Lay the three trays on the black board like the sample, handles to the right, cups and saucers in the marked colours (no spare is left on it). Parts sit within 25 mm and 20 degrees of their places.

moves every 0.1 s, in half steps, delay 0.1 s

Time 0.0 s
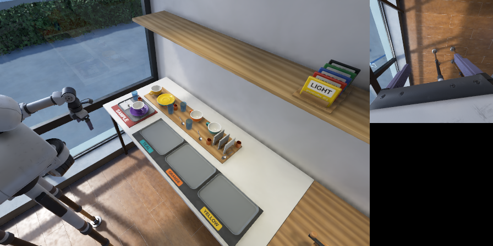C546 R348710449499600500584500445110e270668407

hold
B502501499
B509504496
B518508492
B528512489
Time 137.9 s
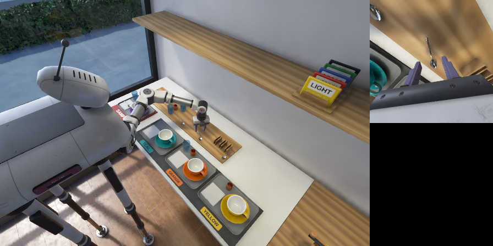C546 R529761482499600502599501513052e441685489

R499556499
R499554499500498500500
R500544500
R500532500
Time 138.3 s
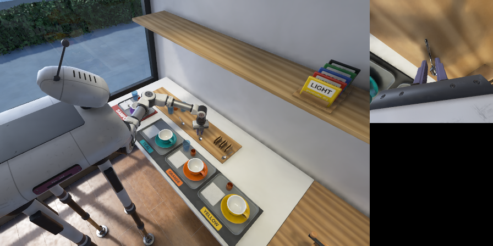C546 R529772482499600502599501513018e442691489

R500516500
hold
R500500500
hold
R500500500500500500483
hold
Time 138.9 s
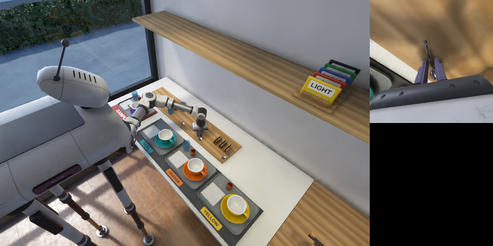C546 R529774482499600502599501513018e442692489

hold
hold
hold
hold
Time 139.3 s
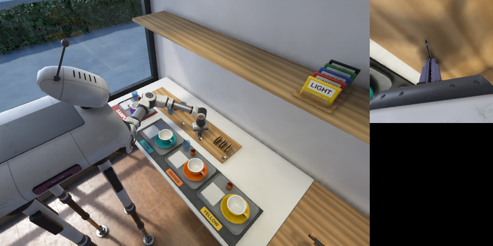C546 R529774482499600502599501513004e442692489

R500494500
R497470497500496500500
R492442491500490500500
R480426474500486500500
R468426455500484500500
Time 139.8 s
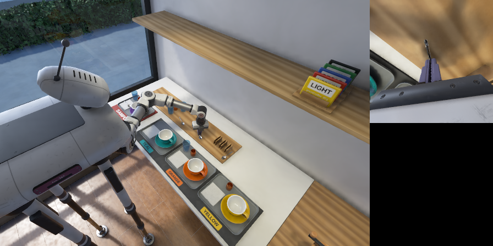C546 R528766480499600502598501518003e439686489

R457434440500482500500
R449446431499482501500
R445458427497482500500
R442466424497482500500
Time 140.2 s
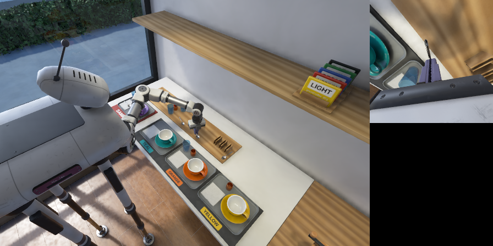C546 R518753467499600502595500531003e431677489

R440474420499482501500
R441482419499482501500
R441492419500482500500
R438502419500482500500
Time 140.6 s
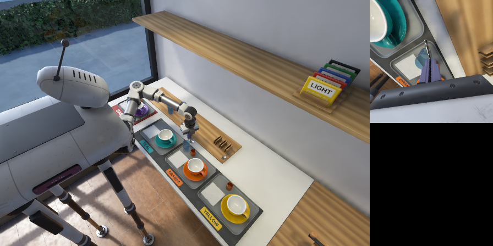C546 R506747450500600501590500544003e426671489

R441518421497482500500
R447538427497480500500e506512502
R458562442499480501500e519528506
R471580458500482500500e526538507
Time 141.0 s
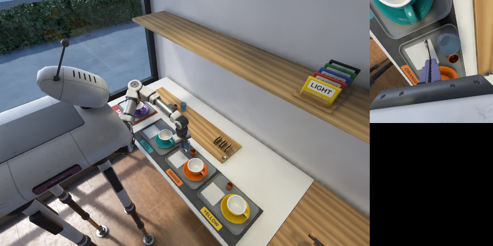C546 R493753433500600501583500556003e427673489

R483580474500484500500e527544505
R492570488500488500500
R497550497500492500500
R500532500
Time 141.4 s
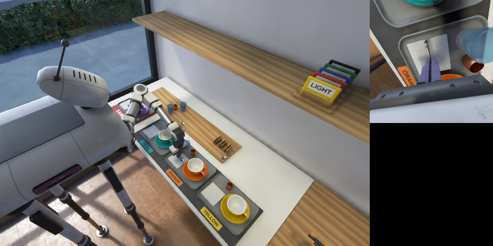C546 R490769428499600501576500565003e432681490

R500516500
hold
hold
R500500500500500500514
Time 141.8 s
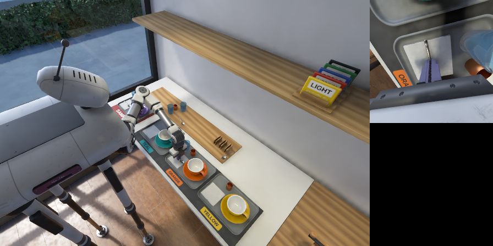C546 R490772428500600501576500565003e432682490

hold
hold
hold
R500496500
R499468501500504500500
